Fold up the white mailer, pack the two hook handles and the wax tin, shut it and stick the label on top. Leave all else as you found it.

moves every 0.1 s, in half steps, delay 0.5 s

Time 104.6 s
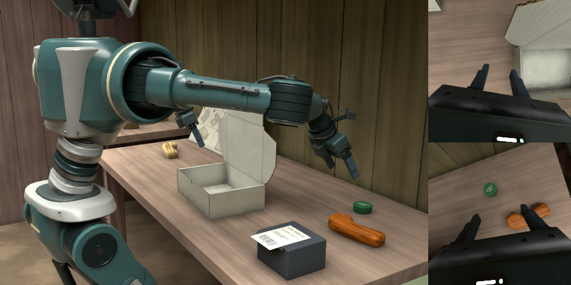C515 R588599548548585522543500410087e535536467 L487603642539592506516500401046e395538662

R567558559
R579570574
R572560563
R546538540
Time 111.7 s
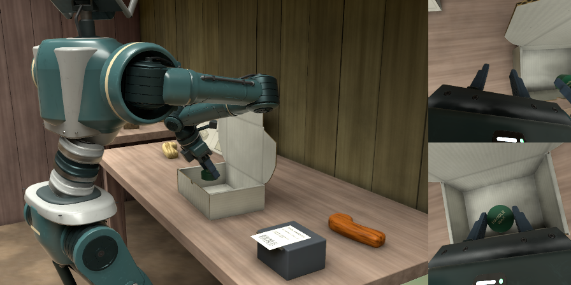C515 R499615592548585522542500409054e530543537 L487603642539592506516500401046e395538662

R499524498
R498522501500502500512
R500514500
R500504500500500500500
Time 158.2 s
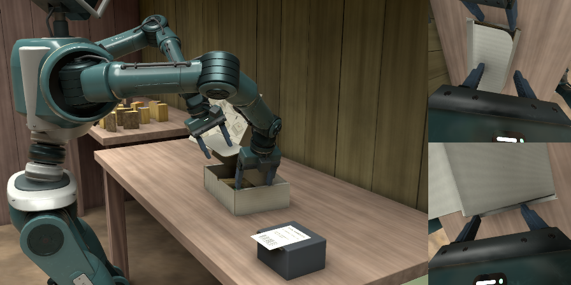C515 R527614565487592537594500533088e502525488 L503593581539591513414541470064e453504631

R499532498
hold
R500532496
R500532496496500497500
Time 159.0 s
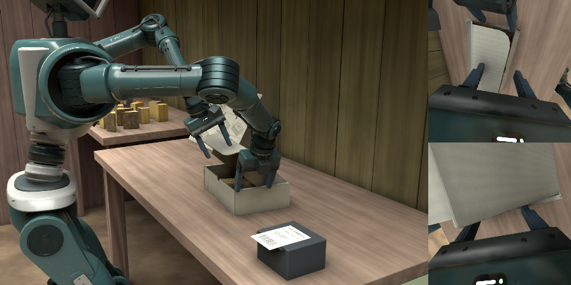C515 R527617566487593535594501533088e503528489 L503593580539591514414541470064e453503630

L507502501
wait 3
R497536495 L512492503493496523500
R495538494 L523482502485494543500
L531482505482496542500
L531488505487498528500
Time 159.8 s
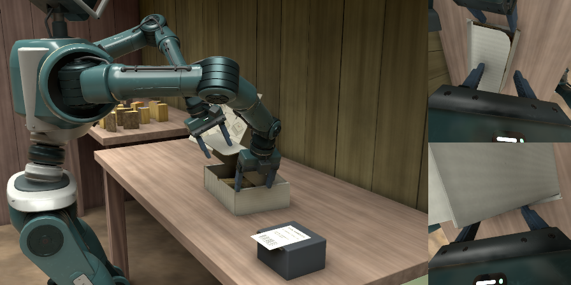C515 R527617566487593535594501533088e503528490 L503592580539591514414541470064e453504630

L537496507496498511500
L541508507505500491500
L528522507511500473500
L512532503516500459497e496470482
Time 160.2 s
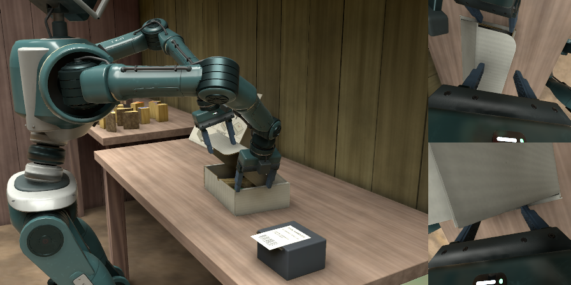C515 R527617566487593535594501533088e503528489 L505590581524596510410526466064e454507632

L508538503517500457500
L513540505516500459497
L519538507512500468500e510516480
L521536508509500478500e511534495
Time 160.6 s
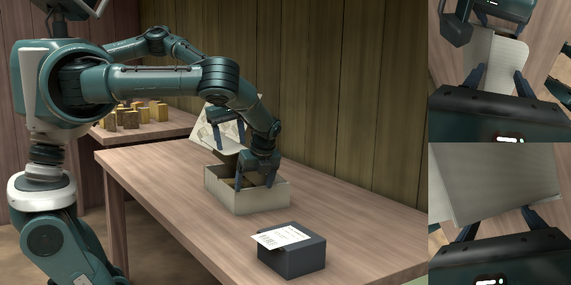C515 R527617566487593535594501533088e503528489 L513590582518598507409519465064e456512631

L524530509506500489500e510538502
L527524510504500494500e507532506
L519514509
L511506506500498500497
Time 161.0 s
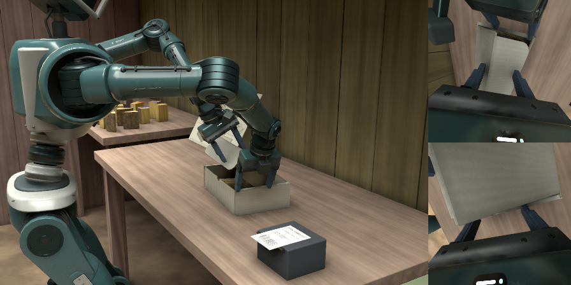C515 R527617566487593535595501533088e503529489 L514597583546587518419550469060e456507626

L506504504
L506504504500500500500
hold
hold
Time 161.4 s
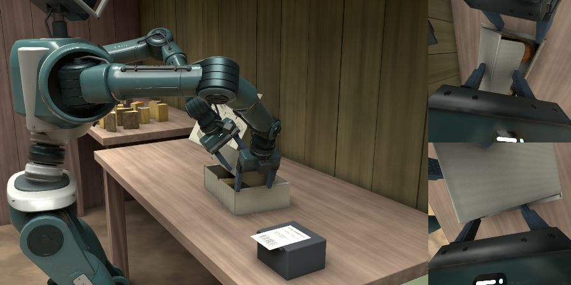C515 R527617566487593535595501532088e503528489 L518602584554582521423557471060e458514626

L501518506499500503500
L497534508498502505500
L496542506496502511500
L497538504496500515500
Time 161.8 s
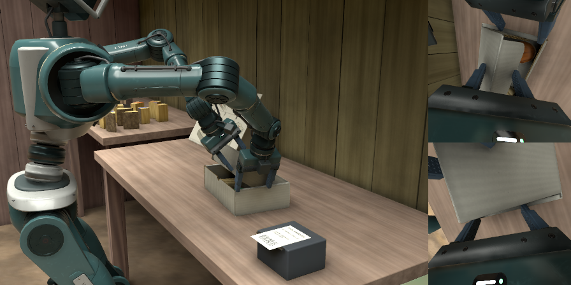C515 R527617566487593535595501532088e503528489 L518603584554582520424558471057e458515626

L499526503
L504512503498500505500
L504506503
hold
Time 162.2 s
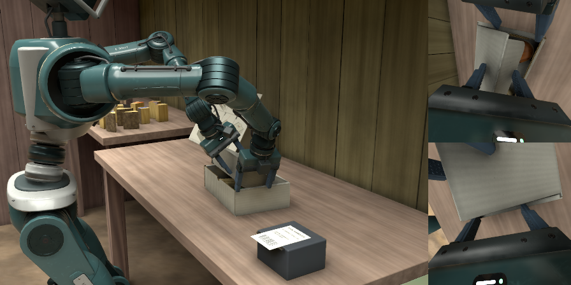C515 R527617566487593535595501532088e503528489 L517605584553583519423556471057e458517627

L501506502500500504503
L488506497494498520500
L474506492487498533509
L472520491489498527500
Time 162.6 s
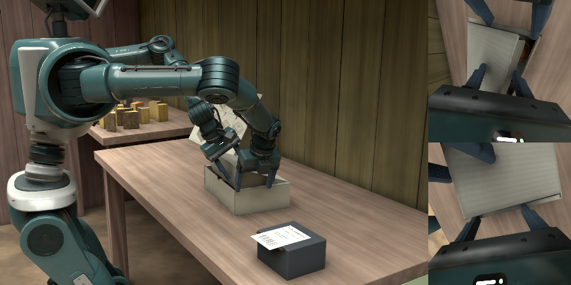C515 R527617566487593535595501532088e503528489 L516610584548586517419551470057e459520628

L479534492495500513500
L488542493497500512500e504526494
L496542495492500517500e503528496
L499536498
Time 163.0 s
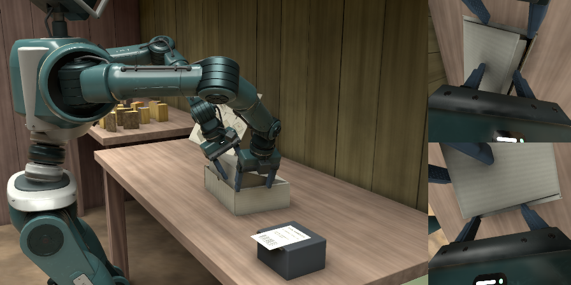C515 R527617566487593535595501532088e503528489 L514610584540590515415543468066e458520628

L496530497497502508500
L496526497
L499516498
hold
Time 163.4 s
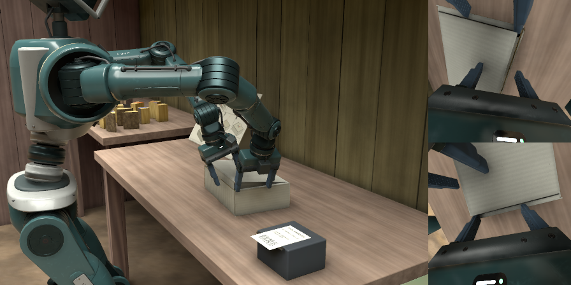C515 R527617566487593535595501532088e503528489 L510616583530595512412532466070e459525630

hold
R505526497496498497500 L504480505498500505495
R513514500496496497500 L507452510497500508489
R518502505496496497500 L510434517497500508500
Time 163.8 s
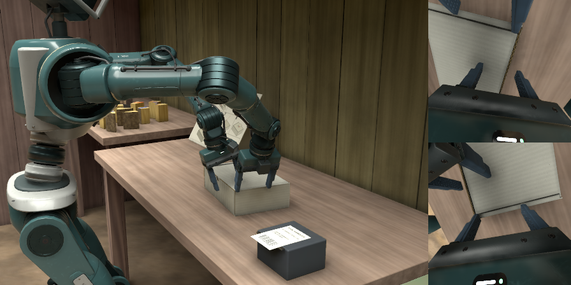C515 R527617566487593535595500533088e503528489 L509620582525596510410527466070e459528629

R518490505499498498494 L508438527495500509475
R514478496504500498500 L515454561494500511500e486480540
R505472482509504500489 L523472602494500516462
R495472465512510503500 L527482620494500516500
R487472453518514505488 L527484622494500516461
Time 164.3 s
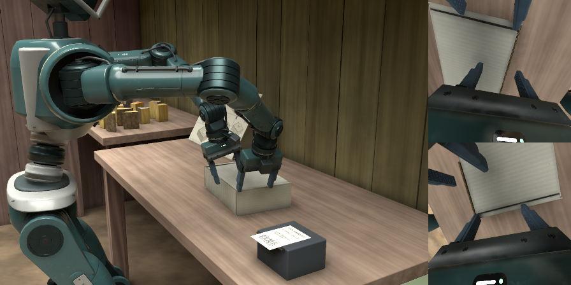C515 R529617566487593534594501534088e503529490 L510614584522597508409523465070e458526631

R486472447520516504500 L527482622494500516500
R483472446520516504488 L524484612494500516500e492514517
R483472446519516507500 L516490572496500511500
R486472447519514507487 L507498523
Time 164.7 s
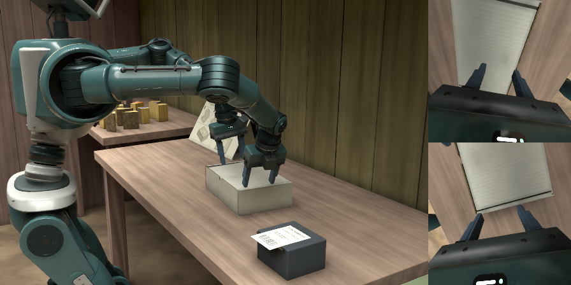C515 R531612564487592538594499533071e502528488 L514605600512599505407513465053e455522640

R488474450518512505500
R489478457515512504500
R491484471510508502500
R495492485505504502500
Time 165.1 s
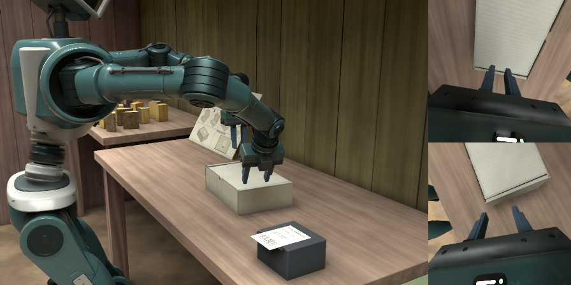C515 R527606553490585552598499521050e496527470 L520601624500600500407500464018e451526648

R497498495503502501500
R499502498
hold
hold
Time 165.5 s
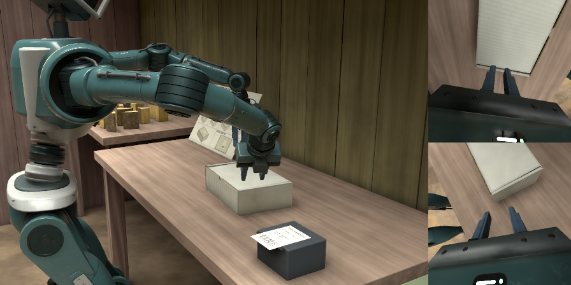C515 R525601543492578562599500513039e486528455 L520601625500600500407500464018e452526648

hold
hold
L497500499
R500500500 L496500500
hold
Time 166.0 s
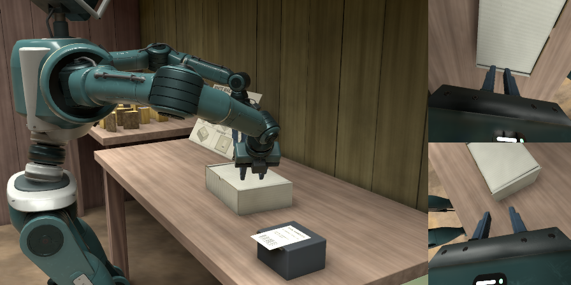C515 R524600541493577564599500510039e483529452 L520601625500600500407500464018e452526648

L500500500
hold
hold
hold
R499504498502500499500
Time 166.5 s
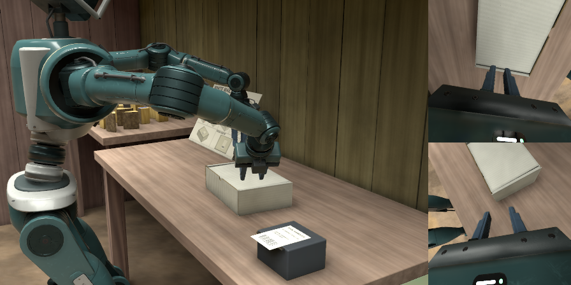C515 R524600541493577564599500510039e483529452 L520601625500600500407500464018e451526648

R498508496504502498500
R495514494506502495500
R493520490509504491500
R492524484510506489500e472522473 Le500500500
R492524479510508484500e463528469
R493526470510510480500
R491524462509510478500
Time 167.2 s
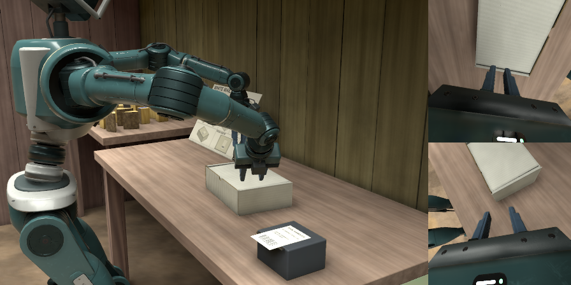C515 R524600541494576564599499510039e483530452 L520601625500600500407500464018e451526648

R491522453506512475500
R492518444504514471500
R492510435500514467500
R490504427495514465500
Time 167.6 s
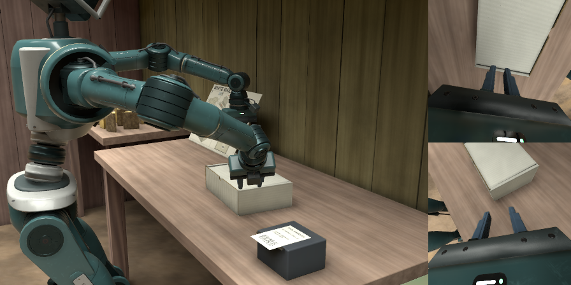C515 R523604538501572569599492507039e477534446 L520601625500600500407500464018e451526648

R491494425489514463500
R489486421484514461500
R490478423481510460500
R487470426478508462500
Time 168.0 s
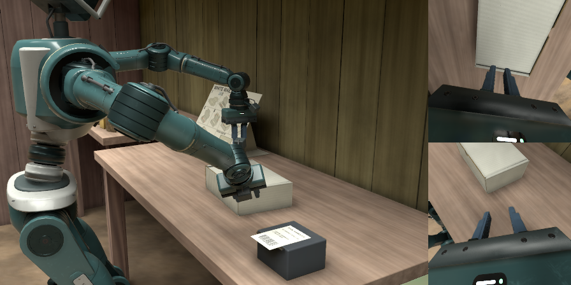C515 R521609530519566572597474498039e466535439 L520601625500600500407500464018e451526648

R488464433474506464500e471424500 Le498506501
R487464440472502464500e471432505
R489456452473498466500e476436509
R489454463475498470500e484438512
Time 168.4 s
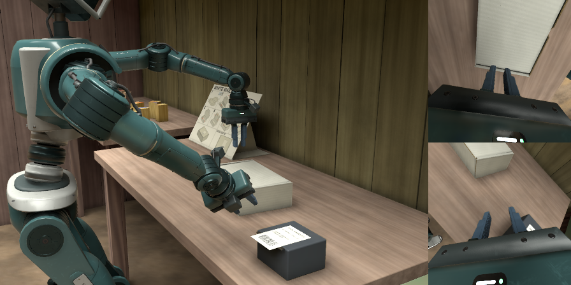C515 R519608512547560564583446490039e451531431 L520601625500600500407500464018e451526648

R487460473477496475500e492444517
R490464483481496478500e497450517
R492468488483496482500e499460516
R494476492487496486500e501468513
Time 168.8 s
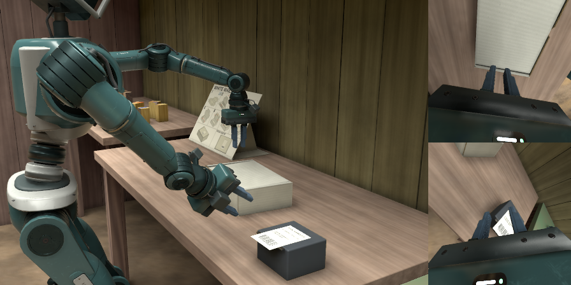C515 R516601497565555552565424499039e443516431 L519602625500600500407500464018e451526649

R496482495491496491500e502478510
R497490499495498494500
hold
hold
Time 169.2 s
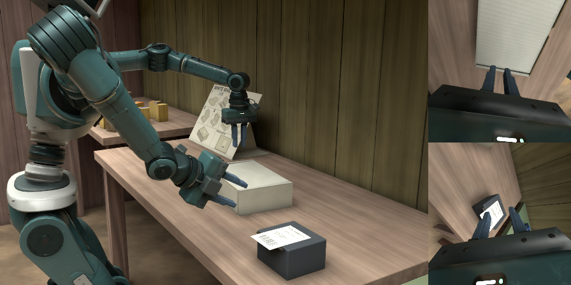C515 R513592491574550545549414515039e441504434 L520601625500600500407500464018e451526649

hold
R510530484502498495500
R520558468506498489497
R524572462509500487500
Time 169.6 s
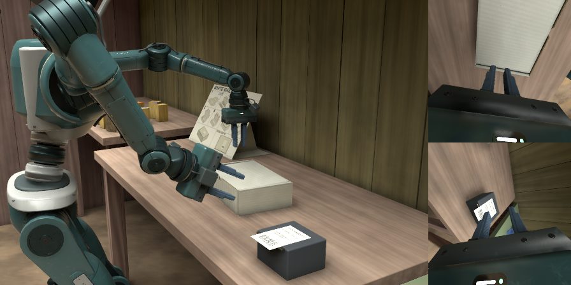C515 R512588490577547543541412522039e441499436 L520601625500600500407500464018e451526649

R522570463507500488500
R520568466506500489500
R517560470506500489500
R512540479
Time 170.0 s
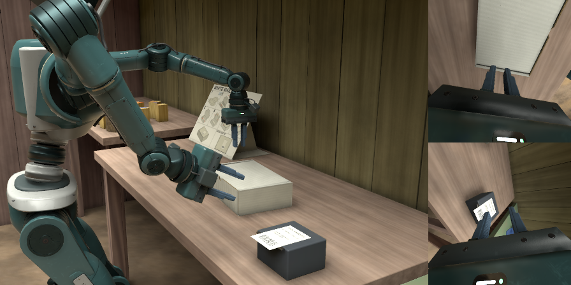C515 R513590489578546543540411523039e442501435 L520601625500600500407500464018e451526649

R506520489503500496500
hold
hold
R502500499
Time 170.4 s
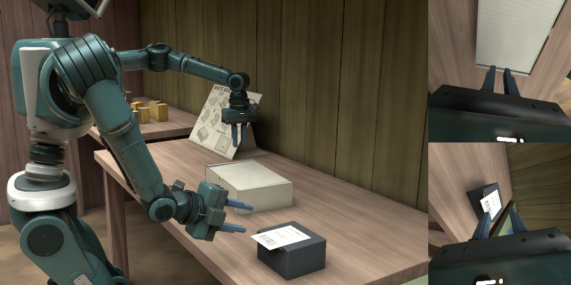C515 R517605481581535546531406517039e450517433 L520601625500600500407500464018e451526649

hold
R503504501501500497495
R504524505507500486500
R511544508513502476497
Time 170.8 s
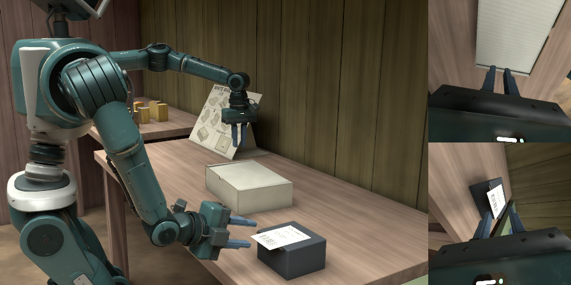C515 R519611478582531548527405515036e453524433 L520601625500600500407500464018e451526649

R521536517511502481500
R532516520507500490497
R537504522502500495500
R534504520501500497500
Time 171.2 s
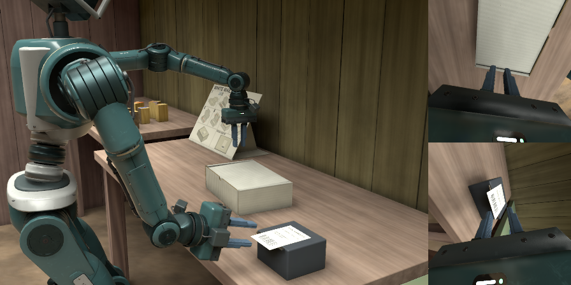C515 R519611478583530548526405515031e453524433 L520601625500600500407500464018e451526649

R521502512 L500500500
hold
hold
R499500498500500500487
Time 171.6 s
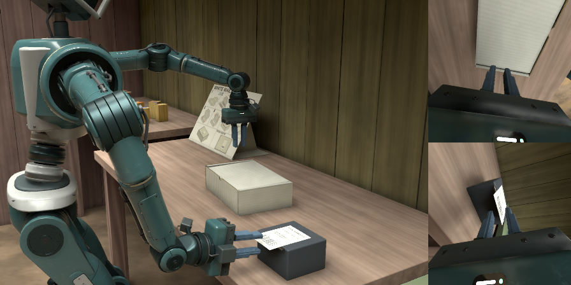C515 R525617482586515549513401507025e458538435 L520601625500600500407500464018e451526649

hold
hold
hold
R500500500500500500487
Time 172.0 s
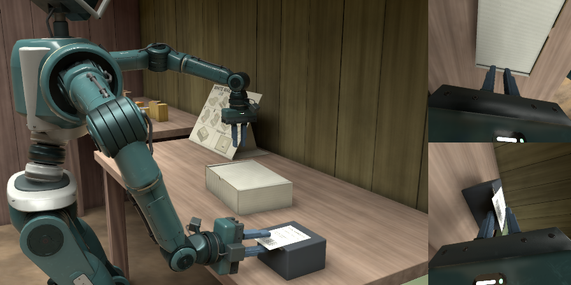C515 R528618484586515549513401507025e459541435 L520601625500600500407500464018e451526649

hold
hold
hold
hold
